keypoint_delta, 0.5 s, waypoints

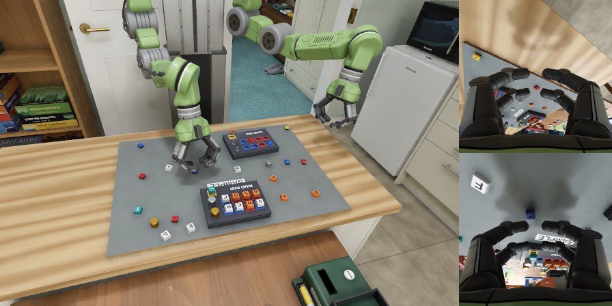R -64 503 555, 16 95 -26, 87 -1 50, 18, tips 19 -17 131, 18 17 131, -18 16 131, -18 -16 131. L 342 447 717, -17 97 -17, 70 0 -72, 17, tips 18 17 131, 18 -16 130, -18 -16 130, -18 16 130. Base. Camera 546, 3 63 78, 100 -4 0

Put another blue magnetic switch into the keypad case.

R494522496494499496502500501t500500500m500500500r500501500 L500500500500500500500500500t500500500i500500500m500500500r500500500 B500500500
